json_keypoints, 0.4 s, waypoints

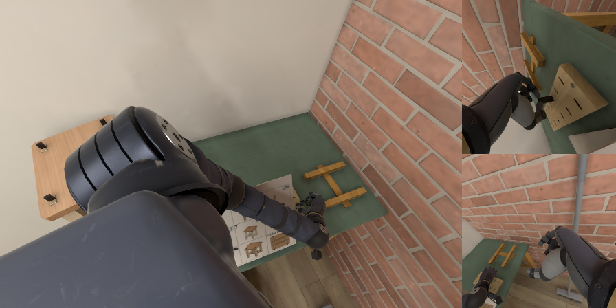R 476 -212 378, 16 74 -65, 98 -22 0, 37, tips 15 11 124, 15 82 126, 6 44 74, -10 41 66, -21 39 60. L 509 214 51, 7 79 -61, -98 15 8, 3, tips 17 -33 107, 18 -59 108, 6 -43 68, -10 -41 60, -21 -40 55. Base. Head 58 54. Camera 88 62 846, 31 50 -81, 85 -52 0
{"right": {"points": [456.6, -301.2, 456.7, 448.4, -206.2, 378.5, 504.1, -218.6, 378.4], "thumb": [14.9, 11.0, 124.3], "index": [15.4, 82.5, 125.5], "middle": [6.1, 43.6, 73.9], "ring": [-9.5, 40.6, 65.8], "little": [-21.0, 38.9, 59.8]}, "left": {"points": [500.0, 120.0, 124.1, 497.2, 216.2, 51.6, 520.1, 212.6, 49.6], "thumb": [17.0, -32.9, 106.6], "index": [18.2, -59.0, 108.1], "middle": [6.4, -43.5, 67.6], "ring": [-9.8, -41.5, 59.9], "little": [-21.5, -40.1, 54.5]}, "base": [0.0, 0.0, 0.000], "head": [1.020, 0.942]}

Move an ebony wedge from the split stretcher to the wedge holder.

{"right": {"points": [456.6, -301.0, 456.8, 448.5, -206.1, 378.5, 504.0, -218.5, 378.4], "thumb": [15.0, 10.5, 124.3], "index": [15.3, 82.3, 125.5], "middle": [6.1, 43.8, 73.2], "little": [-20.7, 38.8, 59.8]}, "left": {"points": [496.2, 120.6, 119.3, 497.0, 215.6, 45.2, 516.8, 212.6, 44.4], "thumb": [17.5, -35.0, 105.0], "index": [18.3, -55.7, 106.7], "middle": [6.3, -43.5, 67.7], "ring": [-9.8, -41.6, 59.8], "little": [-21.2, -40.0, 54.6]}, "base": [-0.1, 0.0, 0.000], "head": [1.017, 0.942]}
